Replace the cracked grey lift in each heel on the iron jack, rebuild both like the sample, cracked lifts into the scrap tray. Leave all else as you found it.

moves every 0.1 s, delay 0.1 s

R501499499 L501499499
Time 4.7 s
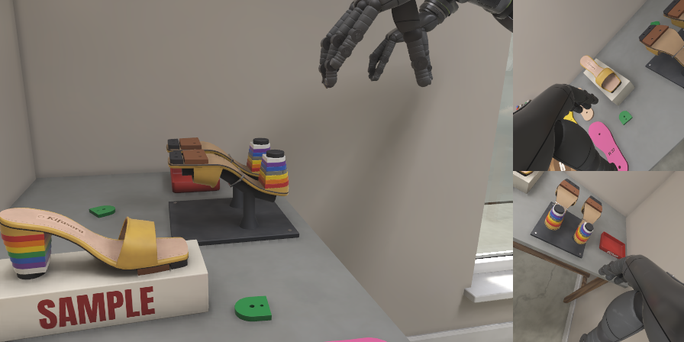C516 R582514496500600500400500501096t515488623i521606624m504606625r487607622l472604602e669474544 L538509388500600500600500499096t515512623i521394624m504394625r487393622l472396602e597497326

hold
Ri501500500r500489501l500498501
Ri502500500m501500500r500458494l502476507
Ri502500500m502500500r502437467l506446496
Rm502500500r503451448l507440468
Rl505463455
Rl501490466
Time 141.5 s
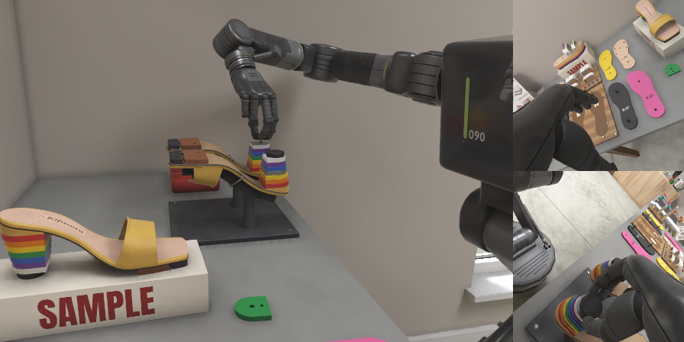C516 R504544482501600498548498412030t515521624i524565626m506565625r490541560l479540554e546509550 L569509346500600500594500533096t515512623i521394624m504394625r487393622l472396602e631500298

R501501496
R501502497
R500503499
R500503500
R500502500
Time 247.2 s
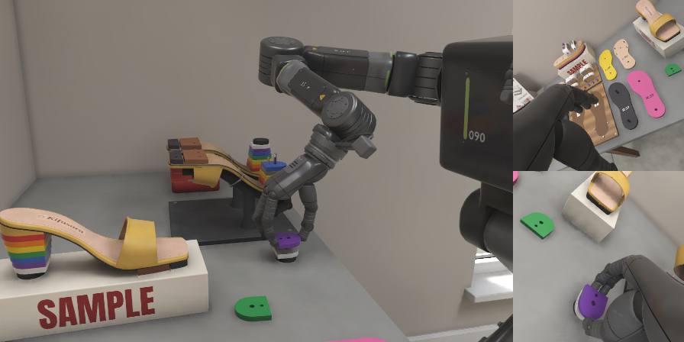C516 R515577421500600500402500478038t514520624i523573626m507572625r489542556l478542551e514507498 L569509346500600500594500533096t515512623i521394624m504394625r487393622l472396602e631501298

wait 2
R500503502
R499507503
R500509503
R500506502t501509498i500495499m500496499
R500503501t500503500i500498500m500499500
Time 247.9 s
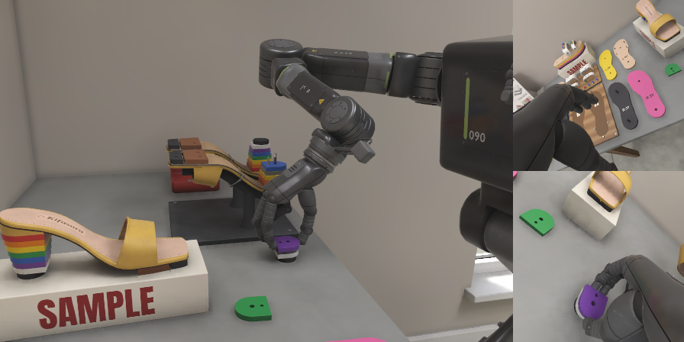C516 R515580421500600500402500478038t514520624i523573626m507573625r489542556l478542551e514509499 L569509346500600500594500533096t515512623i521394624m504394625r487393622l472396602e631501298

Rt500499500i500501500m500501500
Rt500499500i500502500
Rt500499500i500502500m500502500
Rt500498500i500503500m500503500
Rt500495500i500506500m500506500r500499501l500499501
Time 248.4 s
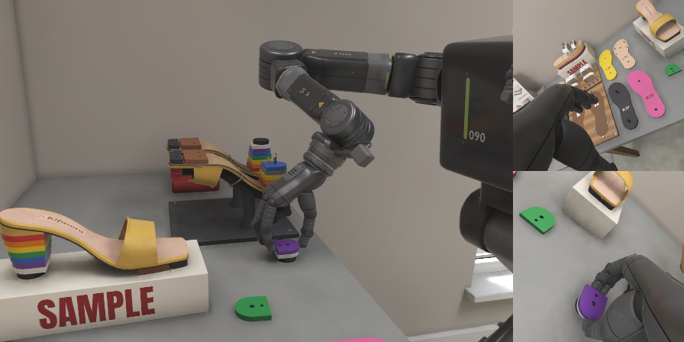C516 R515581421500600500402500478042t514518625i524575626m507574625r489542556l478542551e514510499 L569509346500600500594500533096t515512623i521394624m504394625r487393622l472396602e631501298

Rt501495500i500506500r501497503l500500503
Rm500504500r500499506l500499504
Rr500499505l501497504
Rl501498504
Rr500500502l501499503
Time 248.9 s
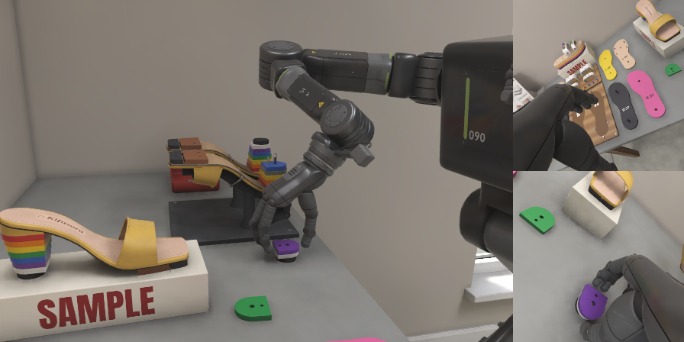C516 R515581421500600500402500478053t515513625i524581626m507581625r490540562l478539556e514510499 L569509346500600500594500533096t515512623i521394624m504394625r487393622l472396602e631501298

Rr500500502
Rr500500502l500500502
Rr500500502
R501498501t500499500i500502500m499502500r500500502
R501489502
R500476502
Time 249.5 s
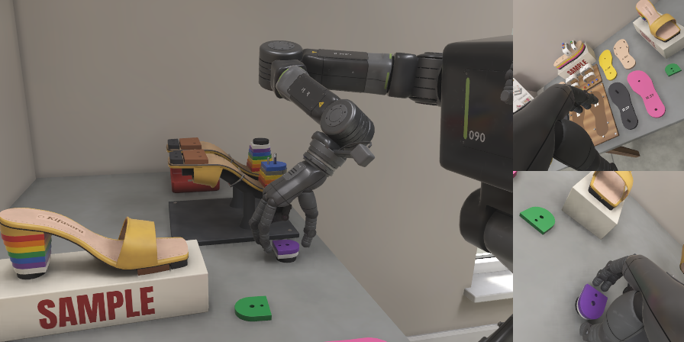C516 R515579421500600500402500478056t515512625i524582626m506582625r490540566l478539559e514509499 L569509346500600500594500533096t515512623i521394624m504394625r487393622l472396602e631501298

R500463504t500499500e504476510
R500454508e507472514
R499450514e511470521
R498451521
R497455528
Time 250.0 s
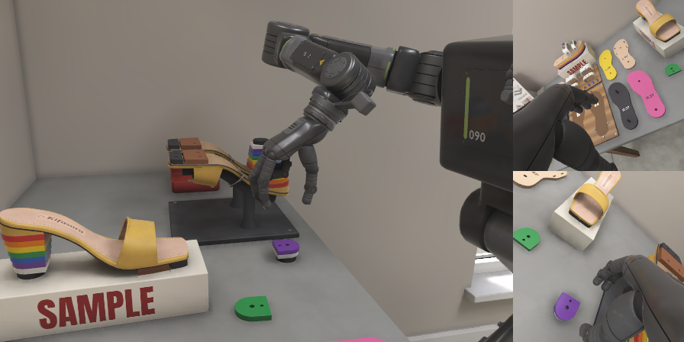C516 R514557426499600500402500478057t515511625i524583626m506583625r490540566l478539559e519496508 L569509346500600500594500533096t515512623i521394624m504394625r487393622l472396602e632500298

R496459534
R495465540
R495473544
R495485543
R495496538
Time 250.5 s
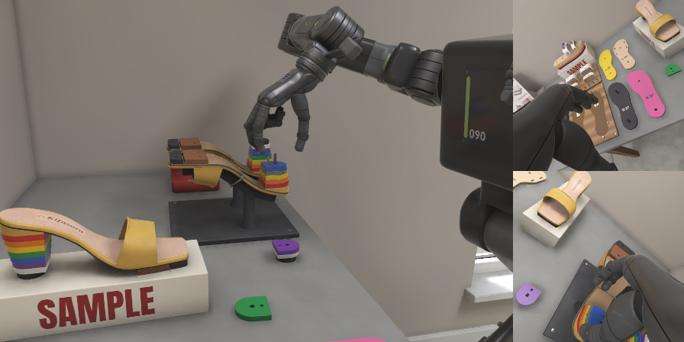C516 R512542444500600500402499478057t515511625i524583626m506583625r490540566l478539559e528493527 L569509346500600500594500533096t515512623i521394624m504394625r487393622l472396602e632500298

R497508525
R498516512
R500520503
R500519500t500503500i500498500m500497500e499505500
R500518500t500505500i500496500m500495500e499504500
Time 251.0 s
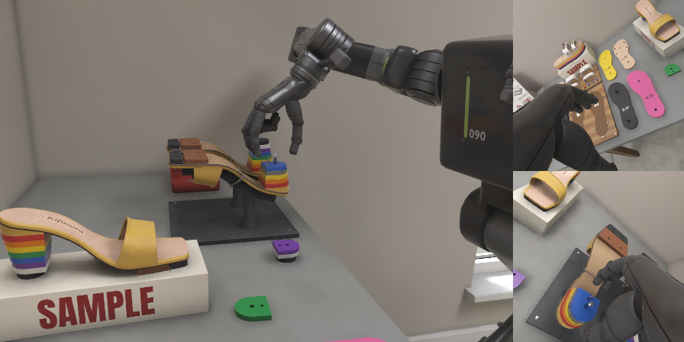C516 R511548453500600500403500478057t515511625i524583626m506583625r490540566l478539559e535500538 L569509346500600500594500533096t515512623i521394624m504394625r487393622l472396602e632500298

R500516500i500496500
R501509500t500504500i500495500m500495500
Rt500504500i500495500m500495500
Rt500504500i500494500m500495500
Rt500504500i500494500m501495500
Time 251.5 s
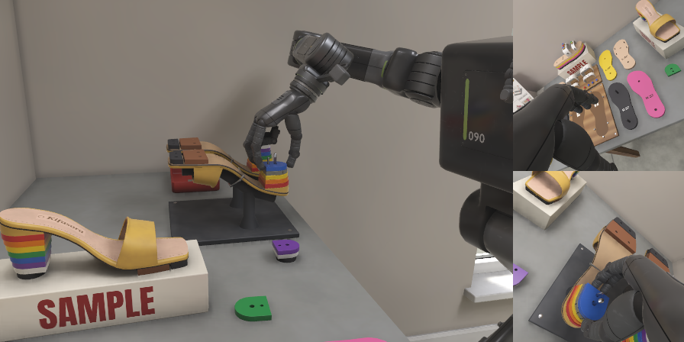C516 R511553453500600500402500478043t515517625i524576626m506575625r490540566l478539559e535502538 L569509346500600500594500533096t515512623i521394624m504394625r487393622l472396602e631501298

R500500501t500501500i500498500m500499500
Rt500506499i500497499m500498499r500501499l501500499
R501498500t501511498i499495499m500496499r500500497l501500497
R501489500t501512498i499494499m500495499
R500479500t501512498i499492499m500493499r500500497l501500497
R500473499m500493498r500500497
